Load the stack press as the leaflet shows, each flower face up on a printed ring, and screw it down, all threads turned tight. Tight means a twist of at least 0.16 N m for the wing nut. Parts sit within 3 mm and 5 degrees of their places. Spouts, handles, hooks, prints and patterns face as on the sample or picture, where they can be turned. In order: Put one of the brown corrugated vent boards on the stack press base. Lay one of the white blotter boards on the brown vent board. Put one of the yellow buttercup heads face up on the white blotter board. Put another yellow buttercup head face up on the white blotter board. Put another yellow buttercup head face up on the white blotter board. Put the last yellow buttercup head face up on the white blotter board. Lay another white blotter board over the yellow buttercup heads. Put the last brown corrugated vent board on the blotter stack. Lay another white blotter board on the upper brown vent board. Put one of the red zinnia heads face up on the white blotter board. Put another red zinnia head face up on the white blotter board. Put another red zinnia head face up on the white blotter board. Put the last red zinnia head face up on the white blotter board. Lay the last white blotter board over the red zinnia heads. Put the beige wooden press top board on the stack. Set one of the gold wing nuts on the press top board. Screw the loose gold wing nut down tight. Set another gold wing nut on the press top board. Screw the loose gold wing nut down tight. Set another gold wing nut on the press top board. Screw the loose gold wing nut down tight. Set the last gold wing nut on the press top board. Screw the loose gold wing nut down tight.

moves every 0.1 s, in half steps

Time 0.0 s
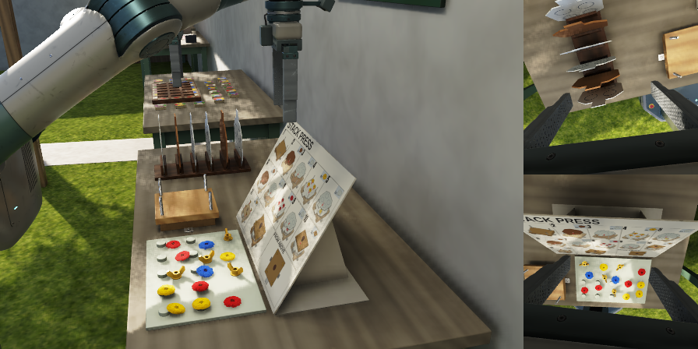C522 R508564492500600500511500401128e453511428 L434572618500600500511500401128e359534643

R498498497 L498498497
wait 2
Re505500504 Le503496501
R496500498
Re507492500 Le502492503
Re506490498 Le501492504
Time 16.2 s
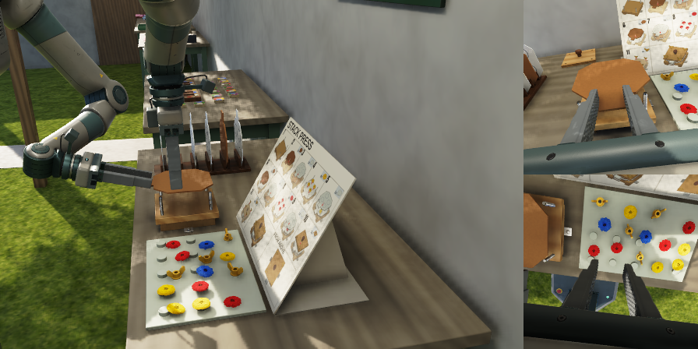C522 R449603496500600500521500402040e461492425 L424621544594529520521500402039e381582611

hold
hold
hold
L499504498501500497500
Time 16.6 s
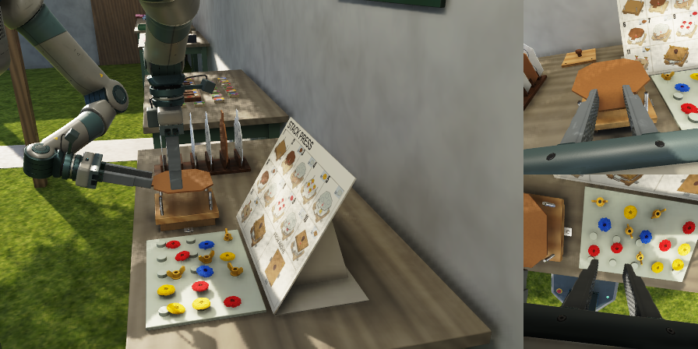C522 R449603496500600500521500402040e461492425 L424621545594529520521500402039e381582611

L499512498e482508502
L499528498502502496500e462516504
L498544501e448522506
L498556501501502497500e443526504
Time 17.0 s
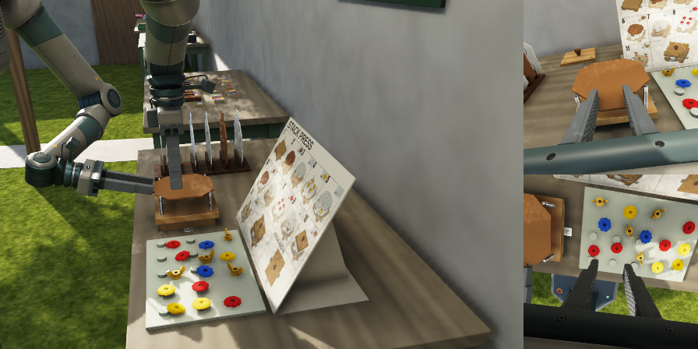C522 R449603496500600500521500402040e461492425 L425626545594527520520501402039e375585611

L498560501e444526499
L497552499e453520498
L497540499e462514497
L497526499e470510498
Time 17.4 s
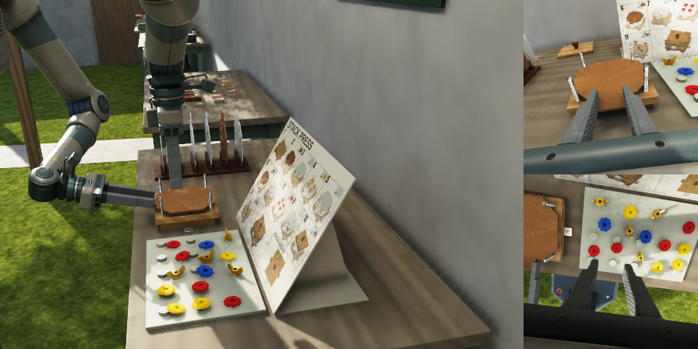C522 R449603496500600500521500402040e461492424 L425634545594527519520500402039e366589611

L498514501e477508501
Le484506501
L498500501500500500513
hold
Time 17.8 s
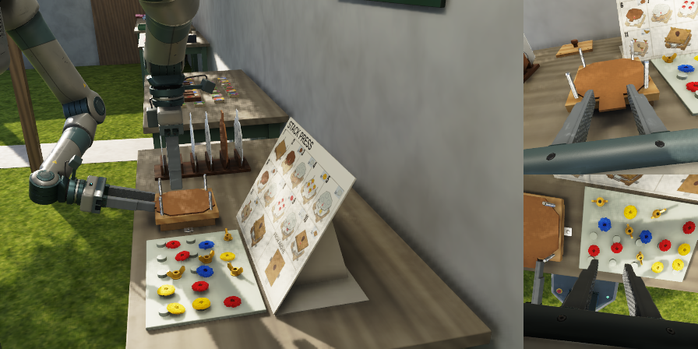C522 R449603496500600500521500402040e461492425 L425636545594527519520500402052e363590611

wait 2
L497498499
L489488498e485504503
L479474497e463506510
L473454506499500506500e443504526
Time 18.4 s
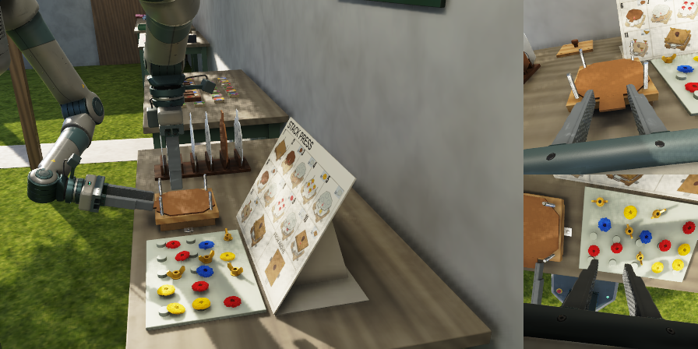C522 R449603496500600500521500402040e461492425 L423635544594527519520500402052e360591612

L476438521496500512500e450492543
L493434548494500523500e478470568
L517436568492500532500e509450585
L538444585492500539500e530432595
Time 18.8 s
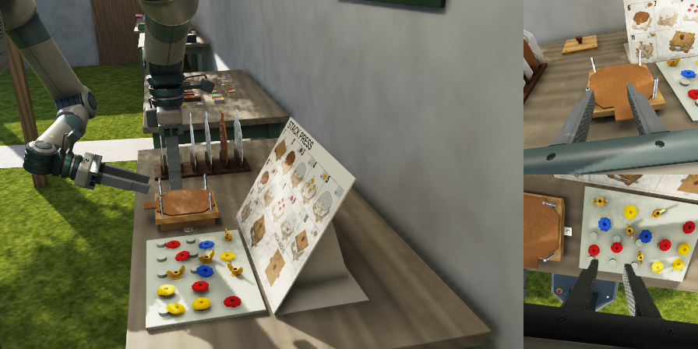C522 R449603496500600500521500402040e461492424 L422625551590539519520500402052e355587622

L546452590492500542500e540422596
L548456590493500543500e544412595
L546458590490500543500e545404593
L541458590490500543500
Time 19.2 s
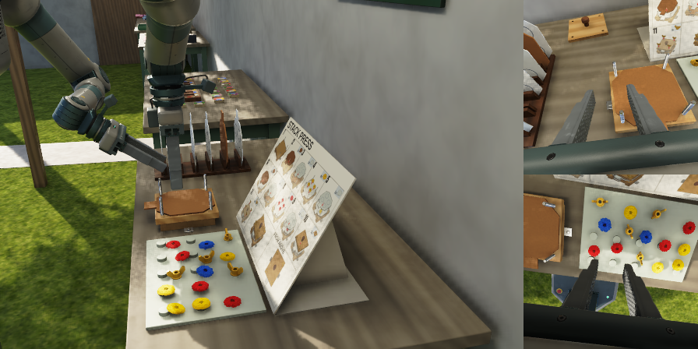C522 R449603496500600500521500402040e461492425 L430617567577562516520500402052e362572639

L534456590490500543500
L525450592491500544500
L513444595491498544500
L495438597491498544500e500374579
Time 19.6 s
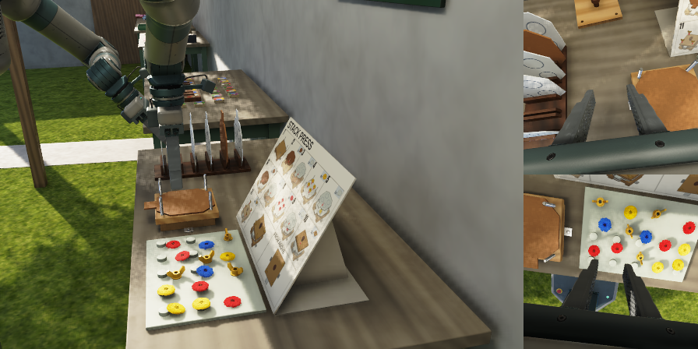C522 R449603496500600500521500402040e461492424 L436609583558580512520500402052e366553654

L478436597490500543500e481374575
L459438597491500540500e460380570
L447448598492500539500e446394560
L438460602493500536500e432402553
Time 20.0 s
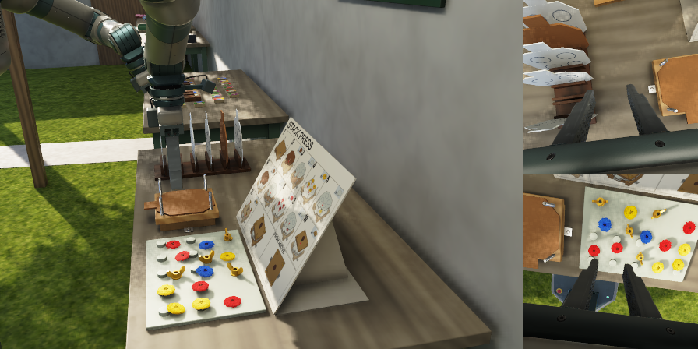C522 R449603496500600500521500402040e461492424 L431598601537593508520500402052e360532667

L435474604493500536500
L431484606492498534500
L432492600492498532500
L446496582495500525500
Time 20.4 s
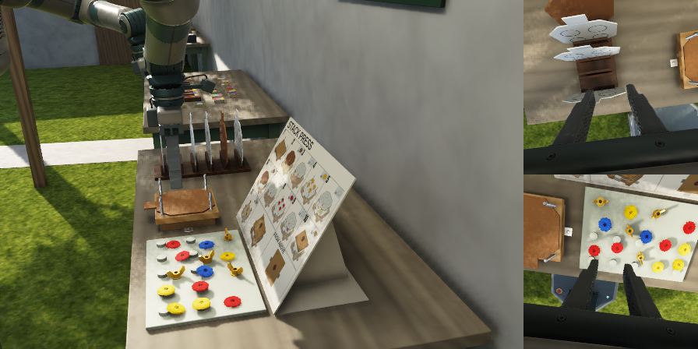C522 R449603496500600500521500402040e461492424 L420595619517598503521500402052e346518674

L460498558498500518500
L477498530
hold
hold
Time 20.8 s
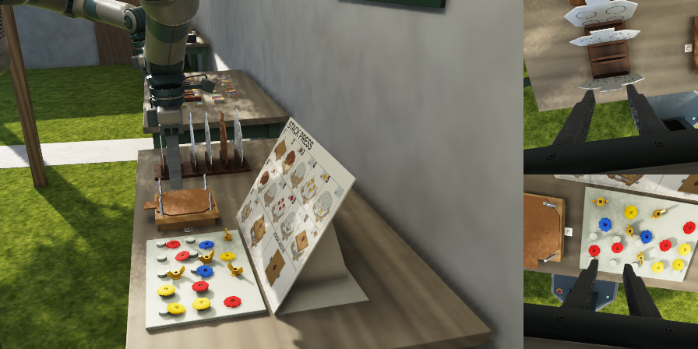C522 R449603496500600499521499402040e461492424 L415595627509600502521500402052e340514675

L499498498
L499498498500500500500
hold
hold
hold
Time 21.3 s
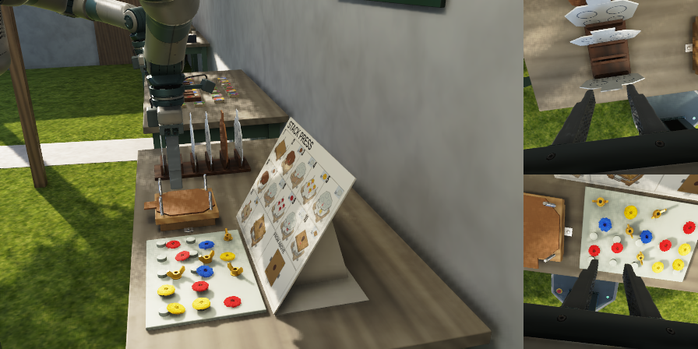C522 R449603496500600499521499402040e461492424 L415595627509600502521500402052e340514675

hold
L499498496
L498498494
hold
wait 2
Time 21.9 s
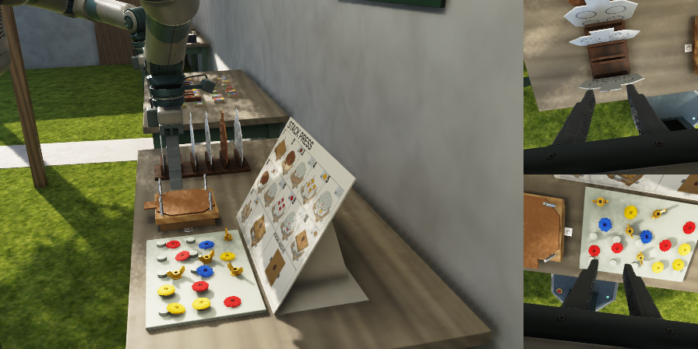C522 R449603496500600499521499402040e461492424 L415595627509600502521500402052e341514675

L501500497499500506500
L501504497498500511500
L503512498496500522500
L504518499494500531500
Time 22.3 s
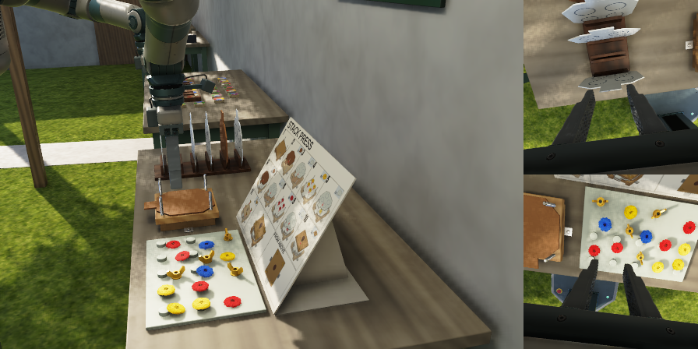C522 R449603496500600499521499402040e461492424 L415596627503600501521500402052e344516674

L504520499493500536500
L504522499492500539500
L503522498493500536500
L503524498494500531500
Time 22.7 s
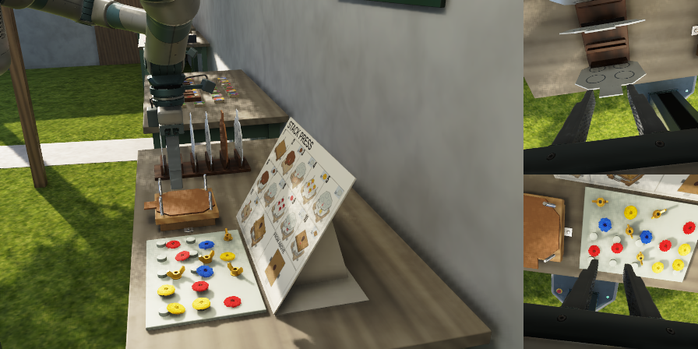C522 R449603496500600499521499402040e461492424 L416600627481598496521500402052e355521671

L503528498497500521500
L501530497499500513500
L499528498
L499520498
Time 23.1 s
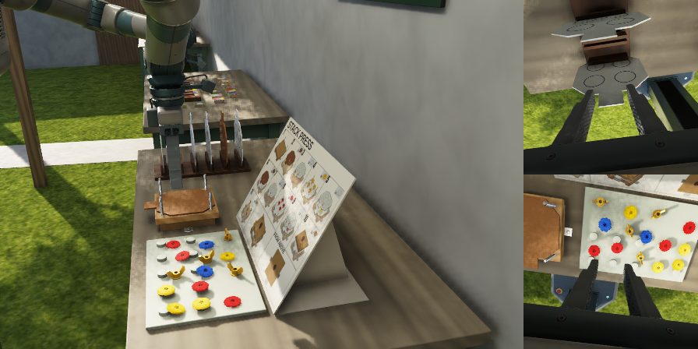C522 R449603496500600499521499402040e461492424 L417606627471595494521500402052e361525669

hold
hold
hold
L498498497500500500493
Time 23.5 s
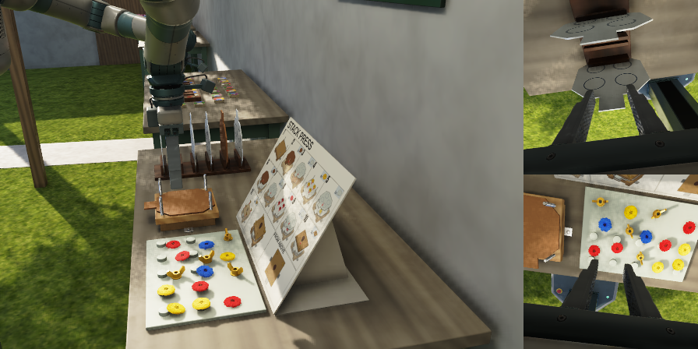C522 R449603496500600499521499402040e461492424 L417607627471595494521500402052e361526668

hold
L498498497500500500493
hold
L499498498500500500493
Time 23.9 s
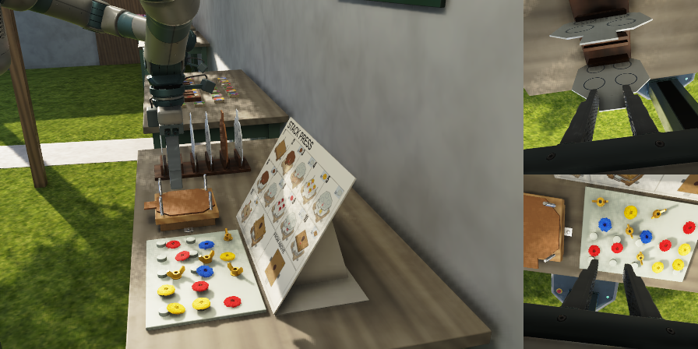C522 R449603496500600499521499402040e461492424 L417607627471595494521500402039e361526668

hold
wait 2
L498496497
L498490497
L498480494
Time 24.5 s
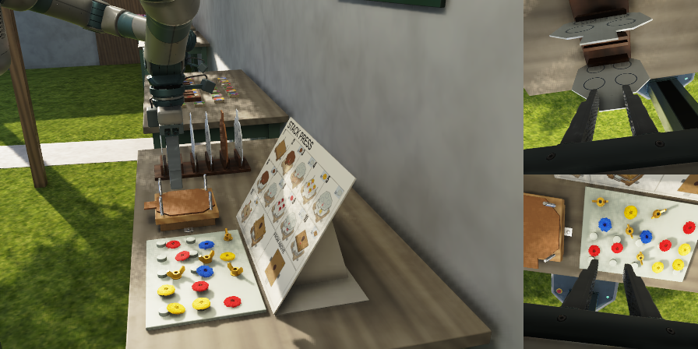C522 R449603496500600499521499402040e461492424 L417607627471595494521500402039e361526668

L501464480e512488499
L506450462501500497500e521484498
L515444440502500492500
L522446418503500483500
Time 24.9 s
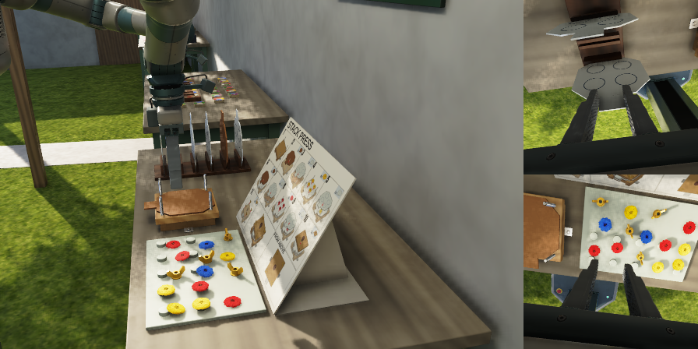C522 R449603496500600499521499402040e461492424 L418601623472596494521500402039e364523668

L530458405506500472500
L533470401507500464500
L535482405507500460500
L537490408508500458500
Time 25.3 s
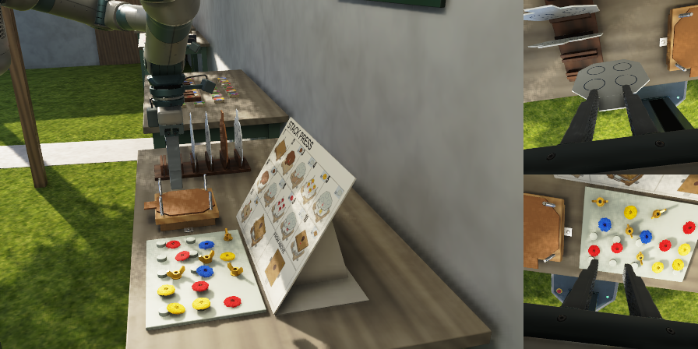C522 R449603496500600499521499402040e461492424 L423595608488599498521501402039e369525666

L540496413508500458500
L540502416508500458500
L541508417509502456500
R501500497 L540514420509502456500
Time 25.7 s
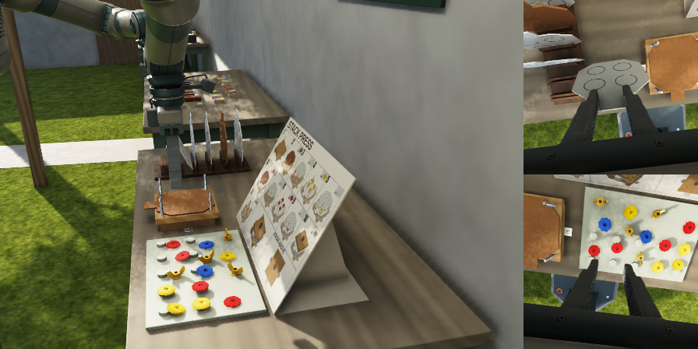C522 R449603496500600499521499402040e461492424 L431595591516599504521501402039e376532661

R505508497 L540522423509500456500
R514520496 L537528425509500456500e533568449
R531542492 L529536428508500454500e524574443
R547560491 L523540430509500456500
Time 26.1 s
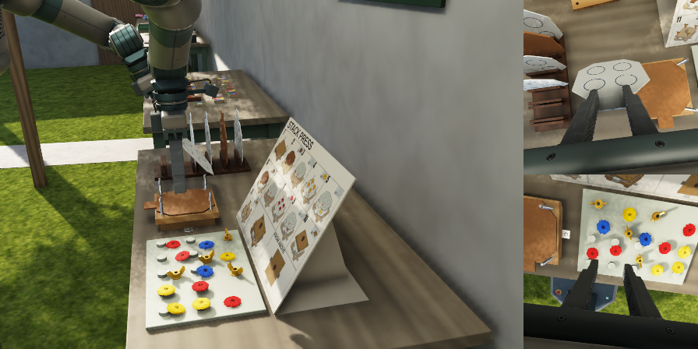C522 R451606496500600499521499402040e461494424 L437599580539592509521501402039e382543652

R555576489502500499500 L512542432509500456500
R563582489e493578490 L502540434509500456500
R564584488e492582491 L488538436509500456500
R565584486e493574500 L479534437509500456500
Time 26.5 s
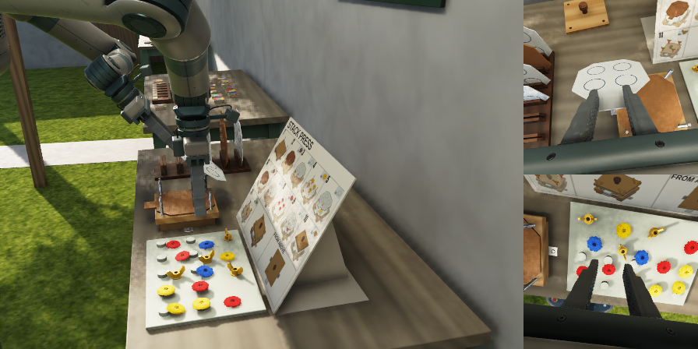C522 R463621494500600500521500402040e460506423 L439607567564576514521500402039e382559641

R563582487e496556512 L472532437509502456500
R558576490 L467532440510502457500
R546560493 L461532442510500457500
R532542493 L457534440509500456500e433586429
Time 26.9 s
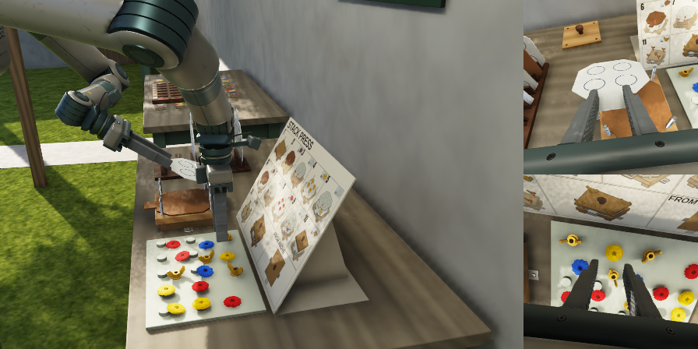C522 R473634492500600500521500402040e460515426 L434614556581557517521500402039e377573629

R517520496 L455532439509500456500e407588430
L452530443508500458500e395582433
L460522455507500467500e414560447
R498498501 L471516467506502477500e440538463
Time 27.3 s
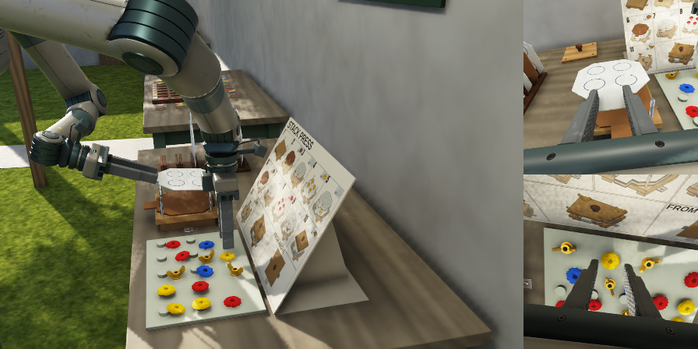C522 R475637491500600500521500402040e459517427 L426619547592534520521500402039e361588617

L485508481e468520481
Le487508494
L497500499499500498500
hold
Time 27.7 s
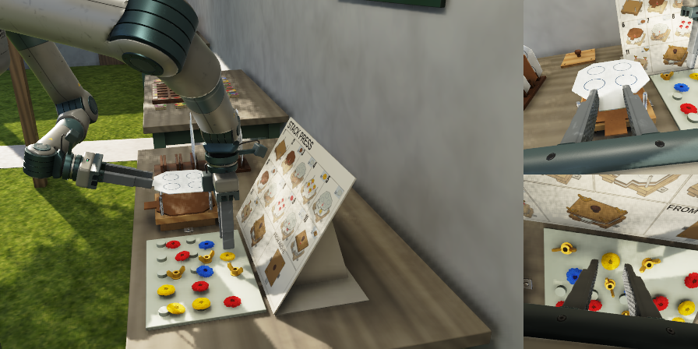C522 R475637491500600500521500402040e459517427 L425621544594529520520500402039e356590615

hold
hold
hold
R498498501 L498498501
R497498502 L498498504
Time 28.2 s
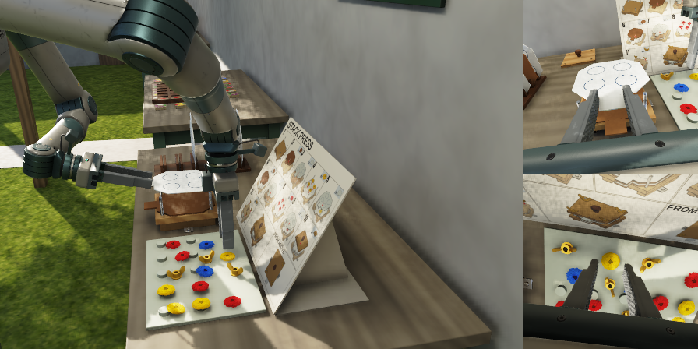C522 R475637491500600500521500402040e459517427 L424621544594529520521500402039e356590615

hold
R497498502
hold
hold
hold
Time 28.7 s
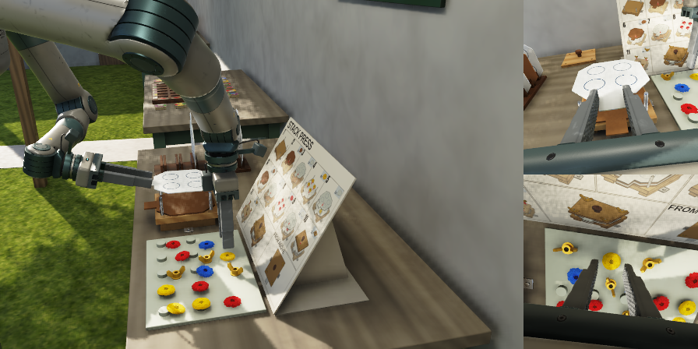C522 R475637492500600500521500402040e459517427 L424621545594529520521500402039e356590615

L499508498
L500518500501500497500
R497506499 L500540500
R497516499 L498556501501502497500e499504491
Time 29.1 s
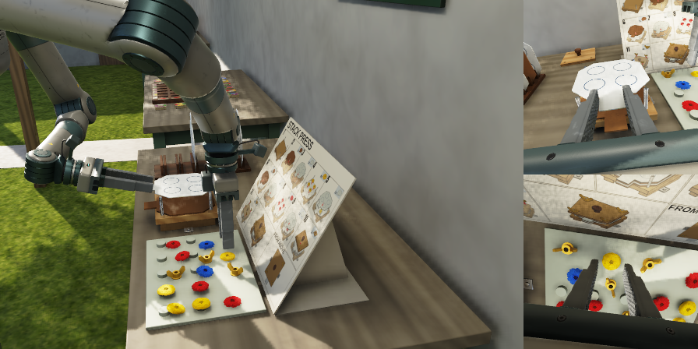C522 R475638492500600500521500402040e459517427 L425624545594528520521500402039e355591614

R496528498 L497562499e499504488
R498536497 L497556499e501504490
R498536497 L497540499500500500500
R499532498 L497524499
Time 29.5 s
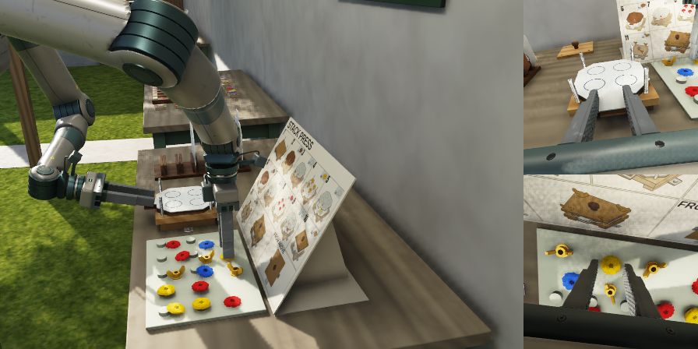C522 R475644491500600500521500402040e459521428 L425634545594527519520500402039e355592613

R499522498
R497514499
L498500501
hold
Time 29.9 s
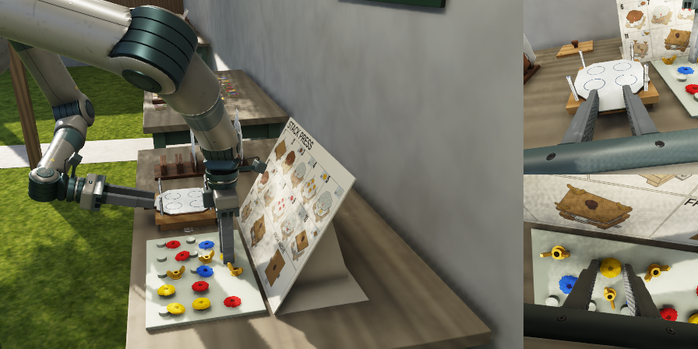C522 R475647491500600500521500402040e458523429 L425635544594527519520500402039e354592612

hold
R498498501500500500497 L498500501500500500513
R498498501500500500496
hold
R498498501500500500497
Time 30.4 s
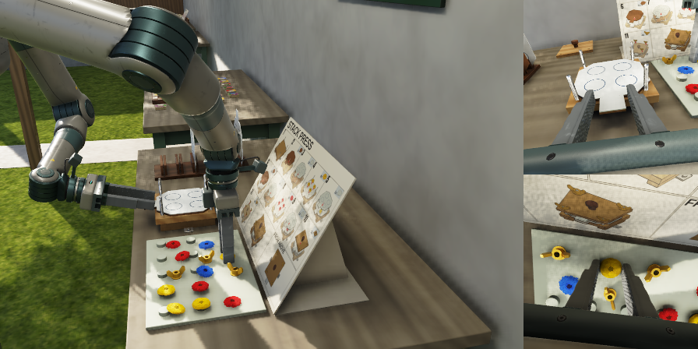C522 R475647491500600500521500402036e458524429 L425635545594527519520500402052e354592612

hold
R497498499500500500497
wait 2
R497492499 L494492499
R498480501 L484482498
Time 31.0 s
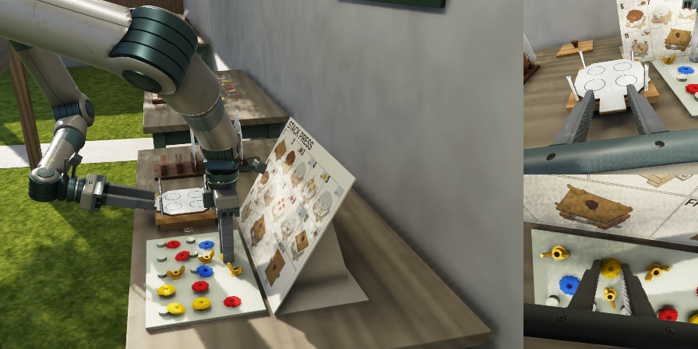C522 R475647491500600500521500402033e458524429 L425635545594527519520500402052e354592612

R496462508 L473466503499500503500
R492444520e509464503 L464452514498500508500
R482434541e512460518 L468446538496500515500e493474555
R470434566e517464539 L479450567495500525500e499456582
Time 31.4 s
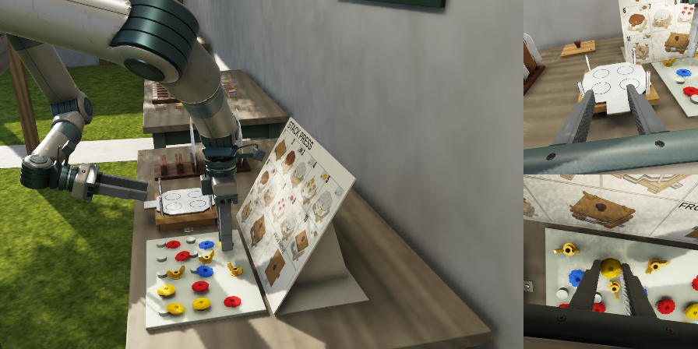C522 R474640493500600500521500402033e460518429 L420629546593530519520500402052e352590617

R461440589e516474559 L496460592493500533500e506436602
R455448605e515482577 L509470607491500537500e508422613
R452454612e512488586 L519476612492500539500e513408616
R451458614e509492593 L523478614491500540500e517396616
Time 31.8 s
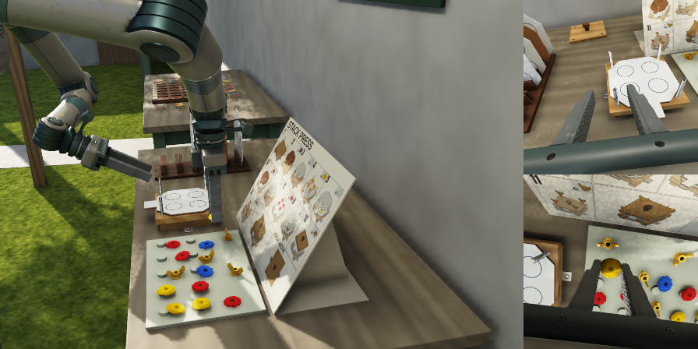C522 R467629511500600500521500402033e462514441 L420623564584552517520500402052e353578636

R452464612e506494595 L528476614492500542500e518386610
R453472610e501500598 L528474614492498542500e518376606
R453480610e496506602 L528470611492498542500
R453486613e490512600 L524466609492500542500
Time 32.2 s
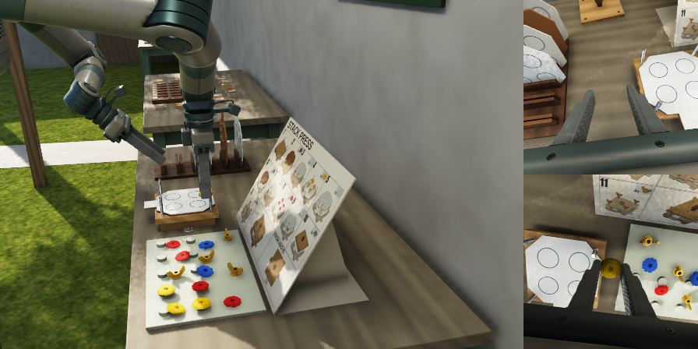C522 R459624531500600500521500402033e463514458 L426619584568572514520500402052e356557654

R453494610e485516604 L519460605492500542500
R455496609e479520603 L514454601492500542500
R461498596e479514591 L512450598492498542500
R468498572 L514446597492498542500
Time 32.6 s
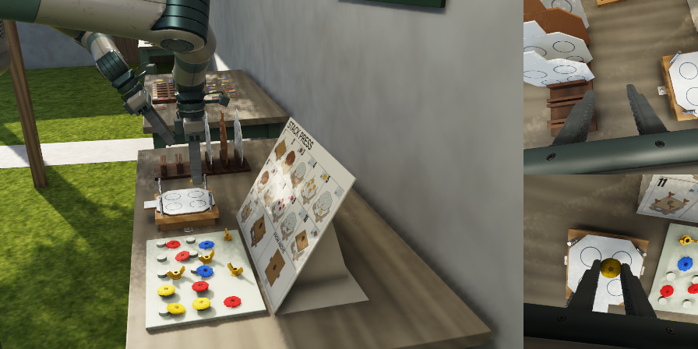C522 R452624550500600500521500402033e460516475 L429611603549587510520500402052e355535667

R479498545 L516444595492498542500
R490498521 L520440595492500542500
L527442590491500540500
L533444589489500538500
